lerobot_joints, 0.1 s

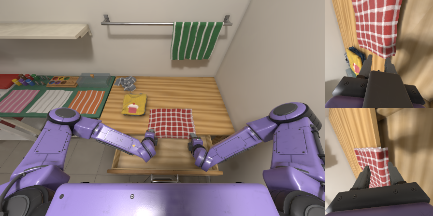R joints 90 40 29 133 -156 -92 70, 375 -187 856, 72 0 -70, -70 0 -72, 51. L joints 76 30 57 125 -137 -101 50, 400 72 876, 69 -1 -73, -72 16 -68, 38. Torso joints 841. Base. Head 0 54. Camera 123 0 1547, 58 0 -81, 0 -100 0
{"right_j1.pos": 90.1, "right_j2.pos": 39.6, "right_j3.pos": 29.5, "right_j4.pos": 133.3, "right_j5.pos": -155.7, "right_j6.pos": -91.9, "right_j7.pos": 70.4, "right_grip.pos": 54, "left_j1.pos": 75.7, "left_j2.pos": 29.7, "left_j3.pos": 56.7, "left_j4.pos": 125.1, "left_j5.pos": -136.6, "left_j6.pos": -100.7, "left_j7.pos": 49.6, "left_grip.pos": 41, "t1.pos": 841.3, "forward.pos": 0.0, "left.pos": 0.0, "turn_left.pos": 0.0, "pan.pos": 0.0, "tilt.pos": 54.5}

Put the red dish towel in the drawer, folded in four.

{"right_j1.pos": 85.9, "right_j2.pos": 35.6, "right_j3.pos": 34.0, "right_j4.pos": 131.3, "right_j5.pos": -151.7, "right_j6.pos": -95.5, "right_j7.pos": 71.5, "right_grip.pos": 61, "left_j1.pos": 82.2, "left_j2.pos": 27.1, "left_j3.pos": 58.3, "left_j4.pos": 121.8, "left_j5.pos": -129.1, "left_j6.pos": -93.8, "left_j7.pos": 33.2, "left_grip.pos": 41, "t1.pos": 841.1, "forward.pos": 0.0, "left.pos": 0.0, "turn_left.pos": 0.0, "pan.pos": 0.2, "tilt.pos": 54.4}
